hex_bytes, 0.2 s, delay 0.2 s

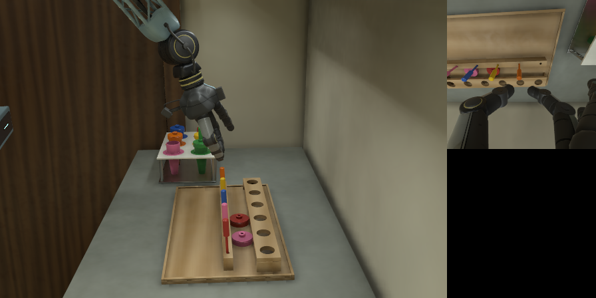R -20 403 1152, 33 94 -2, 6 -1 100, 26, tips 0 -27 175, 30 124 157, 0 22 177, -30 124 157. Camera 570, -1 33 94, 100 2 0

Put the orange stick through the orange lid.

802800812800800800D438007D980B80080080080083D811800800800
